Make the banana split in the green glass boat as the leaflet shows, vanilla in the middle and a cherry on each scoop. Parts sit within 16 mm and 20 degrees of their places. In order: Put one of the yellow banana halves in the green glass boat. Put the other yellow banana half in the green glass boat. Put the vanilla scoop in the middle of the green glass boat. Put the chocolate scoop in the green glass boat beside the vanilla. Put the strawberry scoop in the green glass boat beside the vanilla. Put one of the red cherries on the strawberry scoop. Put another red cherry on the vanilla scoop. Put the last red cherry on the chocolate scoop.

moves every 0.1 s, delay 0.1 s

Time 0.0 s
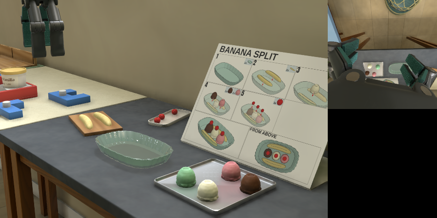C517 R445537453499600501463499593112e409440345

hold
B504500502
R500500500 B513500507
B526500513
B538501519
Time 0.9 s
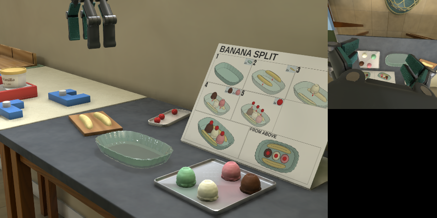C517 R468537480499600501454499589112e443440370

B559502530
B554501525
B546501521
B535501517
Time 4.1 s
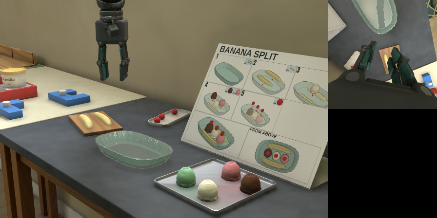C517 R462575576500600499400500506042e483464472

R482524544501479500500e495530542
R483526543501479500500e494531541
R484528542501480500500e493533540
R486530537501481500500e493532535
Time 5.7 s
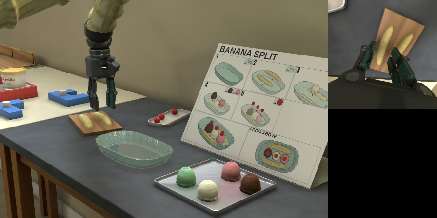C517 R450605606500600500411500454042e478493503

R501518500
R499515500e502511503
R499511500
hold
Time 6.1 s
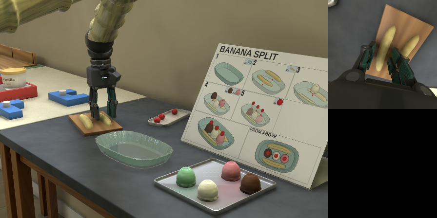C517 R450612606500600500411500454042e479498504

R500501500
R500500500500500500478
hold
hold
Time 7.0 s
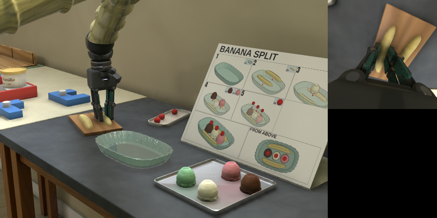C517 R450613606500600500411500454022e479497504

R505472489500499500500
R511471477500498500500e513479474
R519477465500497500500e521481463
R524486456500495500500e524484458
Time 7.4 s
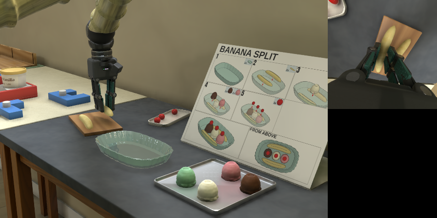C517 R453602601500600500412500453022e481490498

R526493451499494500500e524487456
R525497451499495501500e523490455
R525500451499495501500e522492454
R526500451499495500500e520493454
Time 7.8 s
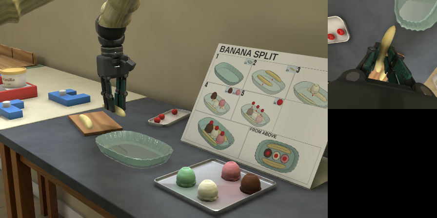C517 R463598581500600500416500446022e491484479

R526501450499495500500e519495453
R526501451500495500500e517496453
R524501454499495500500e514497455
R521503459499495500500e512501460
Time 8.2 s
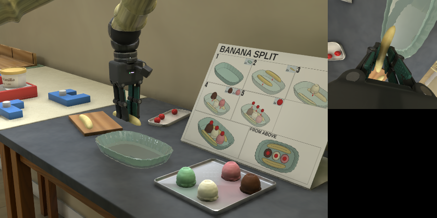C517 R474599560500600501420501440022e499481458

R518506467499496500500
R514507474
R509507482499499500500
R506507489
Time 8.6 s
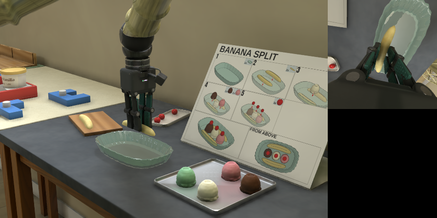C517 R482601545500600500423500436022e504482444

R502505495500499500500
hold
hold
hold
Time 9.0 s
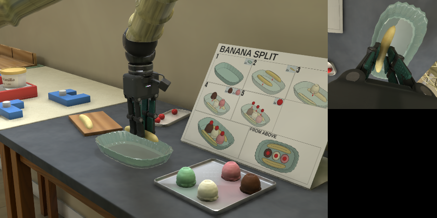C517 R484603541500600500424500435022e504482441

hold
R500508500e502506502
R499516499e504511504
R499521499
R499520500
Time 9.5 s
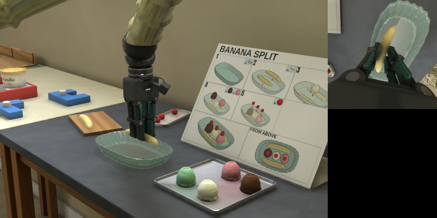C517 R484607541500600500424500435022e505485442

R499515500
R499509500500500500505
R500504500
hold
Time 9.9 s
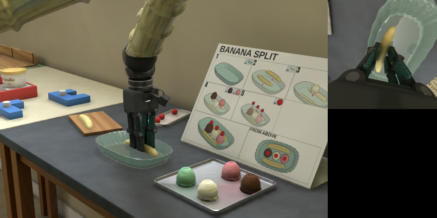C517 R483613541500600500424500435024e506488445

hold
hold
hold
R499492500
R499482501500501500515e498492494
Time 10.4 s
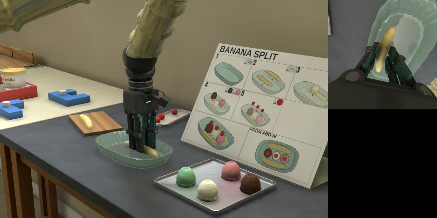C517 R483613541500600500424500435027e506488445

R495473506e496488496
R490470512500502500500e493485503
R481474524500504500500e489486519
R473482533499506500500e487490533
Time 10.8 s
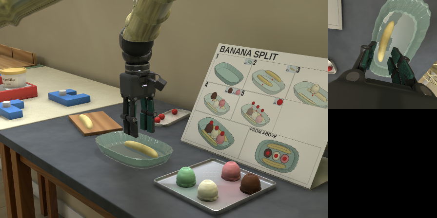C517 R479601547500600501422500438042e503481447

R470490539499506500500e486494541
R469495540500506500500e485497543
R468499540500507500500e484500543
R468500540501507500500e482501543
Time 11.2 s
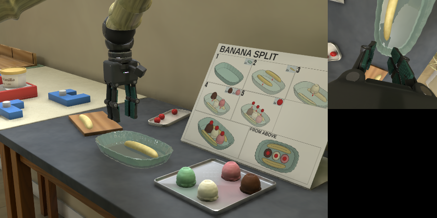C517 R468598561500600499417500445042e498480460

R468500540501507500500e481502541
R468500540501506500500e480503541
R469501539500506500500e479505540
R470501538500507500500e478505538
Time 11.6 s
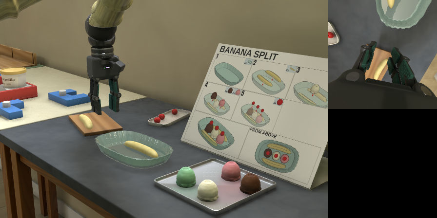C517 R454598579500600500412500453042e489480479

R472502536501506500500e479506534
R475503532501505500500e481506530
R479505525501504500500e484507525
R484507520501503500500e488507519
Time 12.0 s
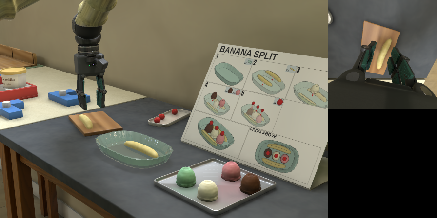C517 R442599594500600499408500461042e480483495

R489508514501502500500e492507513
R493507508
R497504503
hold
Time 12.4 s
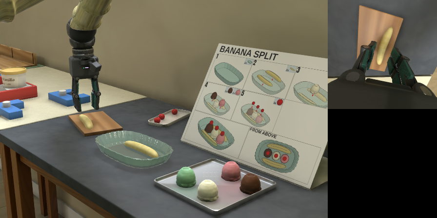C517 R438602600500600500407500464042e476486502

hold
R500508500
R500516500
R499520500
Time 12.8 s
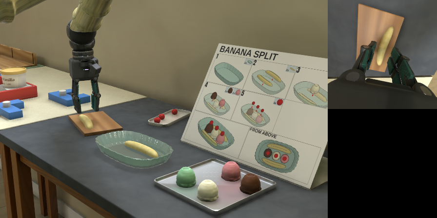C517 R438606599500600500407500463042e475488503

R499519501
R500515500e502511504
R501510500
R501505500
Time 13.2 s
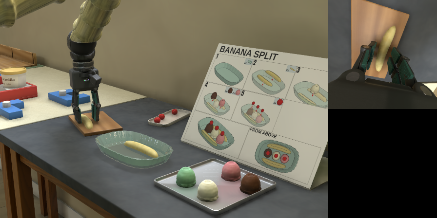C517 R438612600500600500407500463042e476491505

R500502500
hold
R499500500500500500478
hold
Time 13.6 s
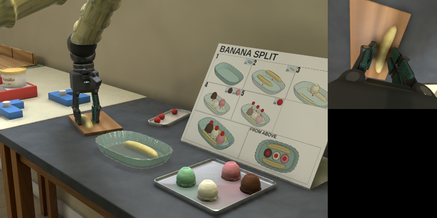C517 R438613600500600500407500463042e476492505

R500499500
hold
hold
hold
R500491499
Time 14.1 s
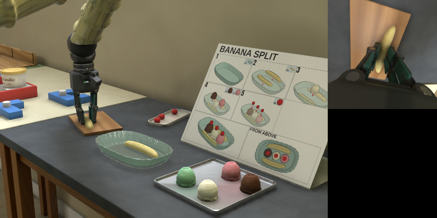C517 R438613600500600500407500463023e476492505

R501481498500501500500
R504473491500508500500
R508472482500516500500e504475480
R513478475500526500500e505473477
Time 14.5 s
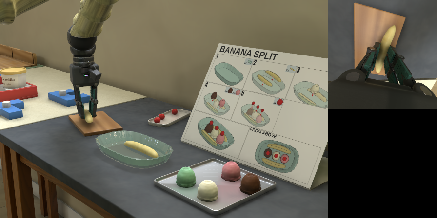C517 R439606598500600500405500468023e476487502

R516487470500535500500e502471477
R516493468499539500500e499471479
R515496468499540501500e498473480
R516498468500540501500e496473481
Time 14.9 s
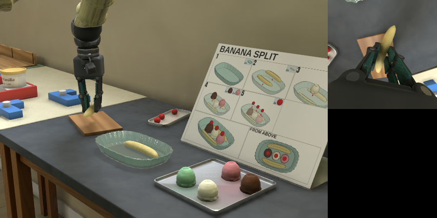C517 R445600586500600500401500516023e477474492

R517499467500540500500e493473482
R517499467499540500500e491474484
R516499468499540500500e490474485
R516500468500540500500e488475487
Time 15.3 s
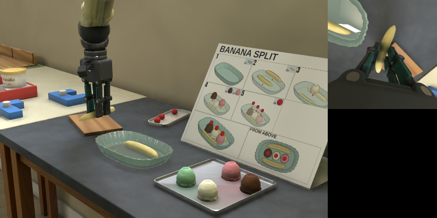C517 R453599570500600500433500574023e473459482

R516500467500540500500e486475488
R516499467499540500500e485477489
R517499467499540500500e484478490
R516500468499540500500e483479492
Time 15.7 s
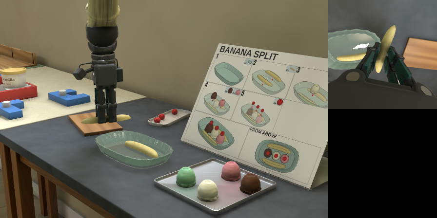C517 R459599557500600500481500598023e468451478

R516501468500540500500e483481494
R516502468500540500500e483483496
R516503468499539500500e484485498
R515504471499535499500e486489500
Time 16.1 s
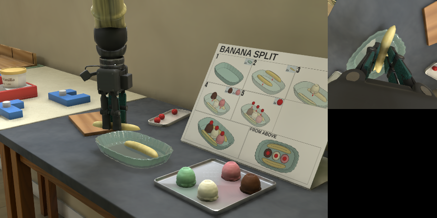C517 R466600543499600501540500591023e461443475

R512506476499529499500e490494501
R509507483500518500500e495498503
R505508489500508500500e499501504
R502505495e500502503
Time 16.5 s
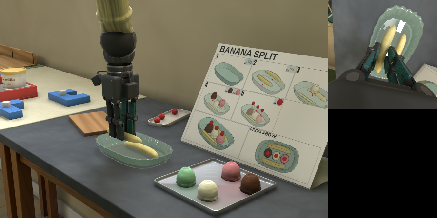C517 R472602533500600500575500566023e457440475

Re499501502
hold
hold
R499508501
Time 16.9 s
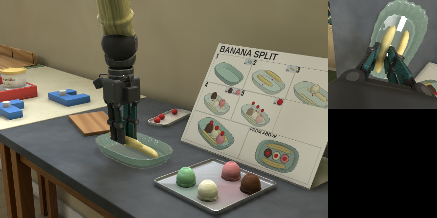C517 R472603531500600500576500565023e457440476

R499516502
R499519502
R499518501
R499514500
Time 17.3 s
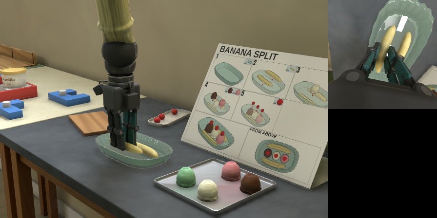C517 R472609532500600500576500565023e458444480

R500509500500500500505
R500505500
hold
hold
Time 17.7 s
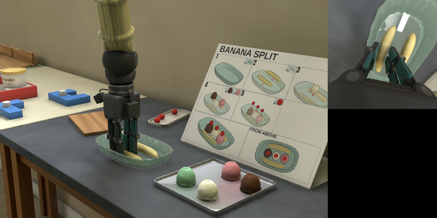C517 R472614532500600500576500565028e458447484

hold
hold
R499494500
R500488500500500500486
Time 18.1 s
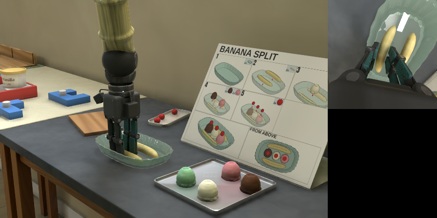C517 R472614532500600500576500565028e458447484

R502487502e501494489
R505489505500500500474e504497490
R510494508
R512498510
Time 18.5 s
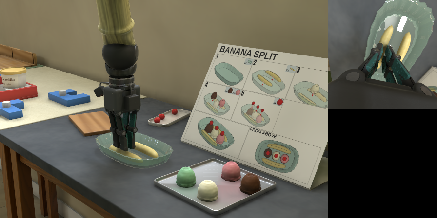C517 R473609533500600500576500565001e458444480

R510504510
R506508507
R503511504
R501510501500500500532
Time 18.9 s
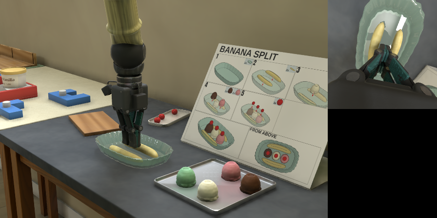C517 R477610537500600500576500565000e461447481

R500506500
hold
hold
hold
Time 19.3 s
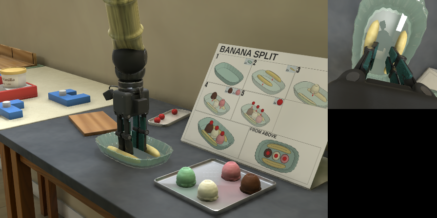C517 R477613537500600500576500565032e462449483

hold
R500491500
R500481498500500500528e498488486
R503472493e499483476
